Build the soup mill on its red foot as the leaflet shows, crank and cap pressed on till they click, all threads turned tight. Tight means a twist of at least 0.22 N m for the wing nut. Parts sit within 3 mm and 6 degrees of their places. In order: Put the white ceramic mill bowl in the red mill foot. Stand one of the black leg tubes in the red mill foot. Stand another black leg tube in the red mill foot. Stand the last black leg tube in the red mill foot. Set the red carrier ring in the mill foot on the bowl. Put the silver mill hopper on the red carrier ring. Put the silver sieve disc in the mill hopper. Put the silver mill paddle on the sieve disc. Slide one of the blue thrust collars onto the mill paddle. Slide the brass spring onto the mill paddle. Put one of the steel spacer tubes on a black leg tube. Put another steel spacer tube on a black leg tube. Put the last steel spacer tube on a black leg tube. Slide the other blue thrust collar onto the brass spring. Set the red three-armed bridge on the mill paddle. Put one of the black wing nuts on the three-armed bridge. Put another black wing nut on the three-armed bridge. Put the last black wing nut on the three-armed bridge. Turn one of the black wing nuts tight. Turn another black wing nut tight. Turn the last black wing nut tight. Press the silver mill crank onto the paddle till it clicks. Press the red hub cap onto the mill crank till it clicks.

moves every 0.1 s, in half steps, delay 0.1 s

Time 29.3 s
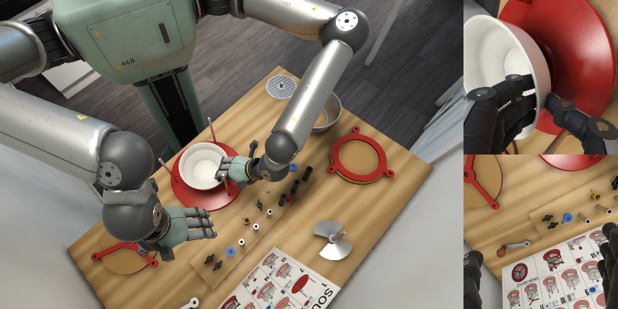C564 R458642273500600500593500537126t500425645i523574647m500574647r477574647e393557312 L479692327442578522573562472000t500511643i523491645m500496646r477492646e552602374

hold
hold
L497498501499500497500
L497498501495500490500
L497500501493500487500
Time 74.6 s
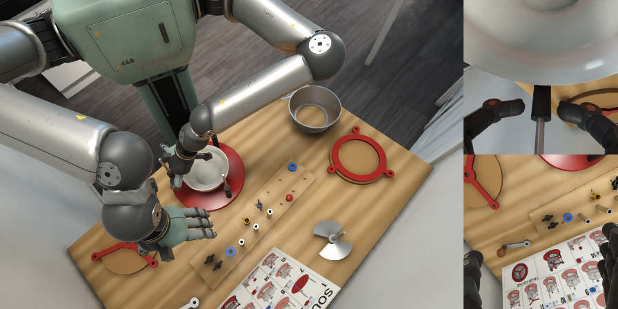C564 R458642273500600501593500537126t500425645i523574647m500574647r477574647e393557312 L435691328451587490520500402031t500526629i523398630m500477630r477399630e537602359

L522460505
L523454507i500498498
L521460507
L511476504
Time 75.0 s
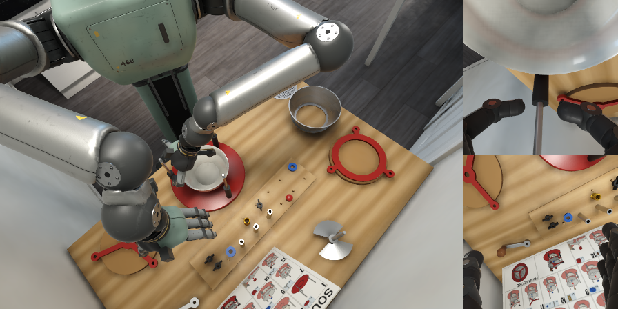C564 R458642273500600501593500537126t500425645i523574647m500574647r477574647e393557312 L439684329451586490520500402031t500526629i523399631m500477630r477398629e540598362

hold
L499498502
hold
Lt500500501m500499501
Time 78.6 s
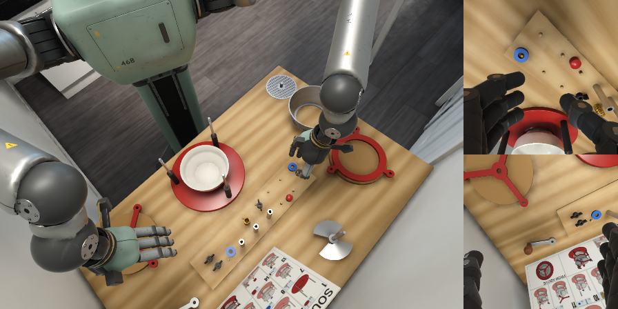C564 R437642264500600500593500537126t500425645i523574647m500574647r477574647e376556309 L537676328483598502486499401039t500530645i523474647m500474647r477474646e560581397

L584532501497508489500i500499500
L586534500497510491500e503526490
L584534499499510491500
L586534500497508489500e502530488
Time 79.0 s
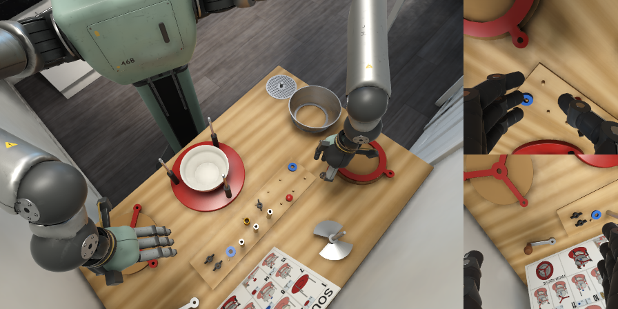C564 R437642264500600500593500537126t500425645i523574647m500574647r477574647e376556309 L557684328489599501479499402037t500529645i523474647m500473647r477474646e561584397

L584532499497508489500e502532488
L584532501497508491500e500530485
L582530501497510491500e499534483
L565526502497508491500
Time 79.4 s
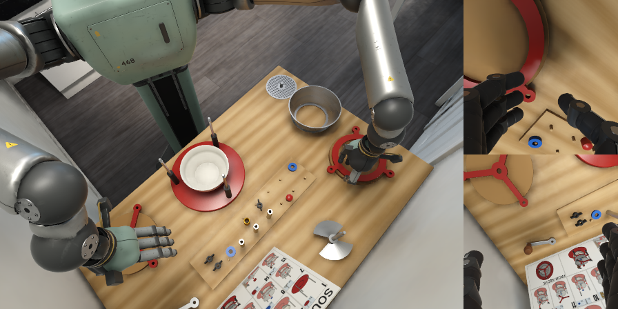C564 R437642264500600500593500537126t500425645i523574647m500574647r477574647e376556309 L576692328496600500473499404038t500529645i523474647m500473647r477473646e562591395

L548520501498504493500
L523506499
L504498501499502497500
L497496501
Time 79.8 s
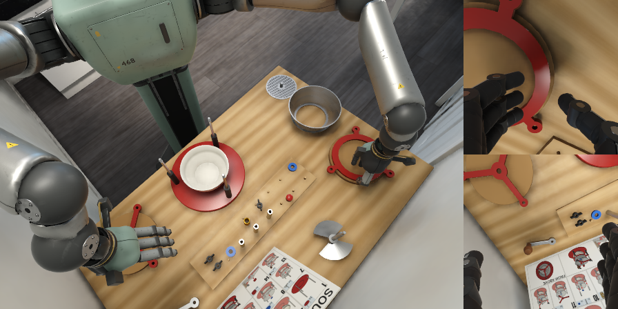C564 R437642264500600500593500537126t500425645i523574647m500574647r477574647e376557309 L586696328500600499469499405038t500529645i523474647m500473647r477473646e562595394

hold
L497500501
L496510501
L496520501e497522489
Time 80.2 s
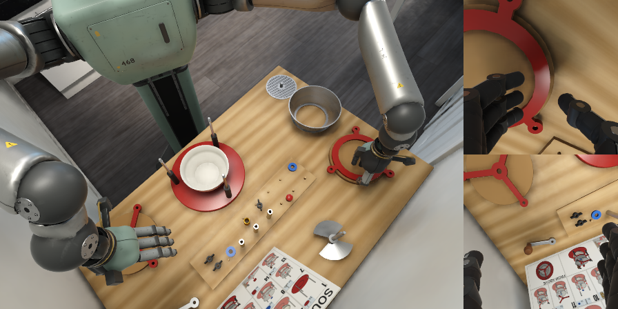C564 R437642264500600500593500537126t500425645i523574647m500574647r477574647e376557309 L586697328500600499469499405038t500529645i523474647m500473647r477473646e562595394

L497526501e496530486
L497526503e499526491
L497524503
L497524503
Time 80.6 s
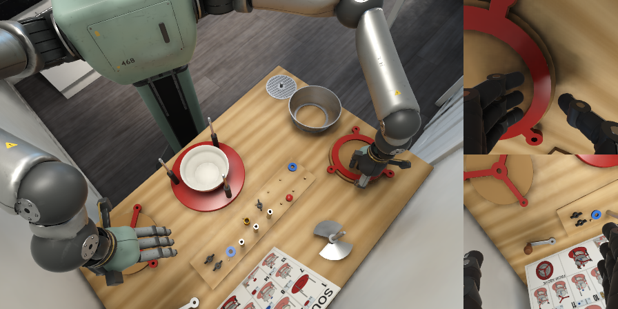C564 R437642264500600500593500537126t500425645i523574647m500574647r477574647e376556309 L586702328500600499469499405038t500529645i523474647m500473647r477473646e562599393

hold
L497502501
Lt500499500i500502500m500502500r500501500
Lt500495500i500505500m500505500r500505500
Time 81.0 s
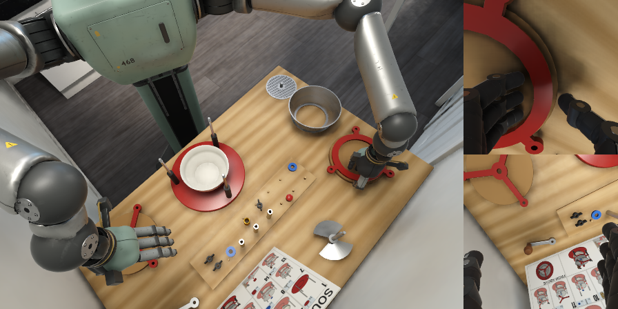C564 R437642264500600500593500537126t500425645i523574647m500574647r477574647e376557309 L586705328500600499469499405037t500529645i523474647m500473647r477474646e562601393

Lt500492500i500508500m500509500r500508500
Lt500489500i500510500m500511500r500511500
Lt500496499i500502500m500502500r500502500
Lt500484494i500508497m500508497r500508497
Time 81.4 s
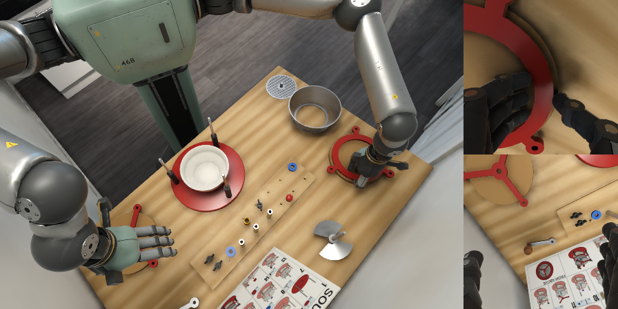C564 R437642264500600500593500537126t500425645i523574647m500574647r477574647e377557309 L586705328501600499469499405022t500521645i523481647m500481647r477482647e562601393

Lt500472486i500515494m500513495r500514495
Lt500466480i500521491m500518492r500519492
L497496503t500471483m500513495r500519492
L497490503t500474485i500518494m500511496r500516494
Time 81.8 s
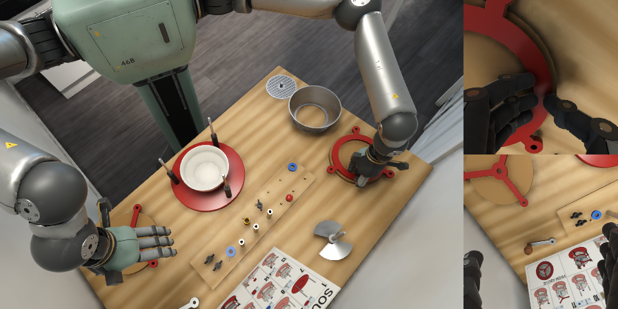C564 R437642264500600500593500537126t500425645i523574647m500574647r477574647e376557309 L586704328501600499469499405004t500512641i523485645m500490643r477485645e562601393

L496480499t500474484r500517494
L492478485t500473483i500517493r500517493
L486484472m500511495
L483488461t500475485i500516493m500510495r500517493
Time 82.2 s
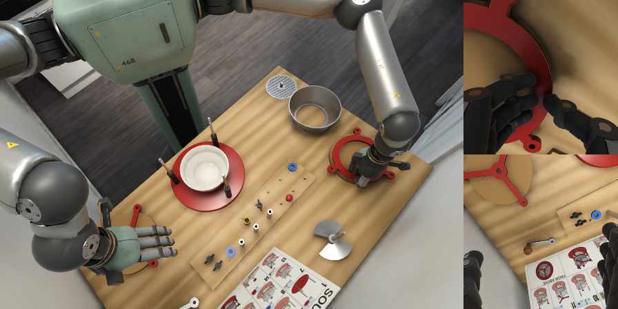C564 R437642264500600500593500537126t500425645i523574647m500574647r477574647e376557309 L585701325500600499469499405004t500511641i523486646m500490644r477484646e561600390

L482494459t500477487i500515494m500510496r500516494
L482498459t500478487m500509496r500515494
L484502464t500479488i500514494
L490508478t500480489m500508497r500514495
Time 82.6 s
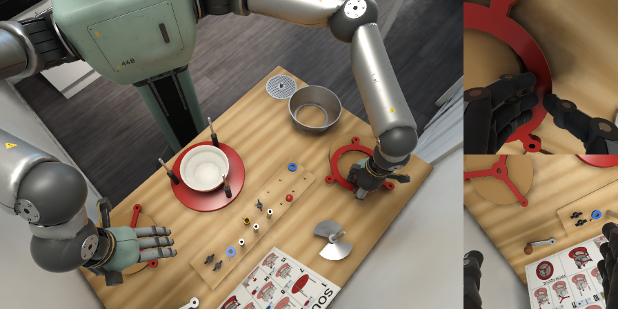C564 R437642264500600500593500537126t500425645i523574647m500574647r477574647e376556309 L581701315500600499469499405004t500511642i523486646m500490644r477484646e556601381

L494518494i500513495m500507497
L497514501t500488494i500507497m500502499r500508497
Lt500502500i500497500m500492501r500498499
Lt500513503i500490501m500486503r500492501
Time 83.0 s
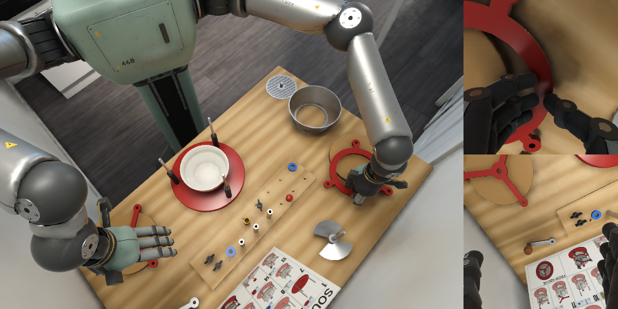C564 R437642264500600500593500537126t500425645i523574647m500574647r477574647e376556309 L581704314500600499469499405004t500512642i523486645m500490644r477484646e555603379

Lt500515503i500489501m500486503r500490501
Lt500514503i500491501r500492501
Lt500507501
Li500499500r500499500
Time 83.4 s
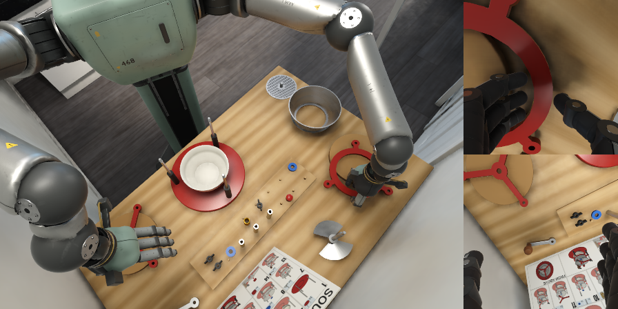C564 R437642264500600500593500537126t500425645i523574647m500574647r477574647e376556309 L581704314500600499469499405032t500526645i523476646m500476647r477475646e555603380

L495498503
L495502503
L497508501
hold
hold
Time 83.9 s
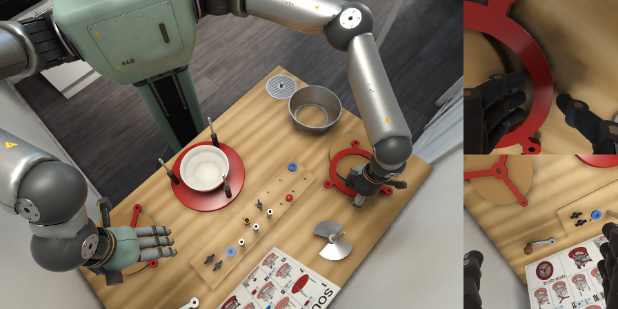C564 R437642264500600500593500537126t500425645i523574647m500574647r477574647e376556309 L581705314500600499469499405033t500527645i523476646m500476647r477475646e555603379

L497498503
hold
hold
hold
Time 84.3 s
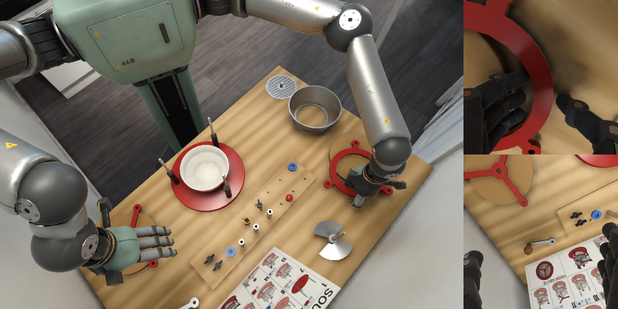C564 R437642264500600500593500537126t500425645i523574647m500574647r477574647e376556309 L581706314500600499469499405033t500527645i523476646m500476647r477475646e555604379

hold
L495496503
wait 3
Lt500497500i500503500m500504500r500503500
Lt500493500i500506500m500507500r500507500
